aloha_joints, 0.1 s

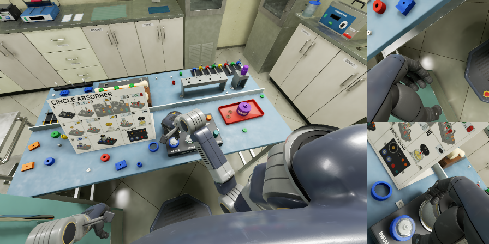R joints -47 5 31 112 2 -79 -7, 431 -72 151, 0 0 -100, 92 39 0, 61, tips 15 9 124, 24 85 125, 7 85 125, -10 40 64, -22 40 59. L joints -26 -51 26 133 19 -76 7, 157 253 93, -47 0 -88, -88 0 47, 40, tips 15 -19 124, 21 -75 125, 4 -74 126, -12 -75 122, -27 -77 109. Torso joints 739. Base. Head -18 56. Camera 99 -21 738, 53 -17 -83, -31 -95 0
[-0.448, -0.897, 0.462, 2.324, 0.337, -1.328, 0.121, 0.42, 0.015, -0.019, 0.124, 0.021, -0.075, 0.125, 0.004, -0.074, 0.126, -0.012, -0.075, 0.122, -0.027, -0.077, 0.109, -0.814, 0.085, 0.534, 1.950, 0.036, -1.382, -0.124, 0.64, 0.015, 0.009, 0.124, 0.024, 0.085, 0.125, 0.007, 0.085, 0.125, -0.010, 0.040, 0.064, -0.022, 0.040, 0.059, 0.739, 0.000, 0.000, 0.000, -0.319, 0.983]

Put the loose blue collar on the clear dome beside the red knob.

[-0.448, -0.896, 0.463, 2.324, 0.337, -1.329, 0.121, 0.42, 0.015, -0.019, 0.125, 0.021, -0.074, 0.126, 0.004, -0.074, 0.126, -0.012, -0.075, 0.122, -0.027, -0.077, 0.109, -0.834, 0.143, 0.488, 1.806, 0.060, -1.299, -0.205, 0.63, 0.015, 0.008, 0.124, 0.024, 0.085, 0.125, 0.007, 0.085, 0.125, -0.010, 0.040, 0.065, -0.022, 0.040, 0.059, 0.739, 0.000, 0.000, 0.000, -0.319, 0.982]
